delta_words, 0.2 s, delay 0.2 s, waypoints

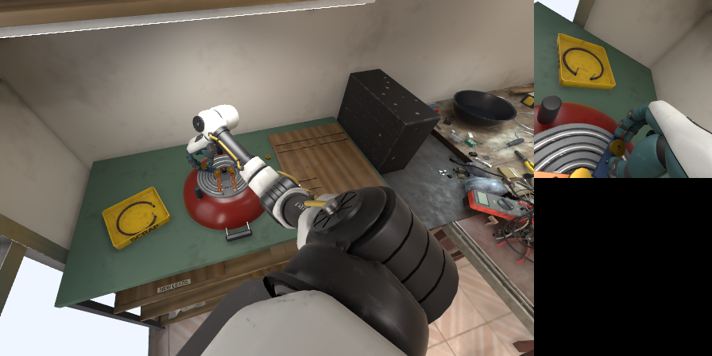R -231 598 547, 1 100 1, -100 1 7, 28, tips 15 25 124, 24 69 126, 6 68 125, -10 41 65, -22 40 58. Base. Head -51 51. Camera 732, 0 78 63, 100 0 0

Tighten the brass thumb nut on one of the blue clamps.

R left 1 down 3 tipnear 1 ccw 34 close 1t500500500i500500500m500499500r500499501l500500500 B500500500
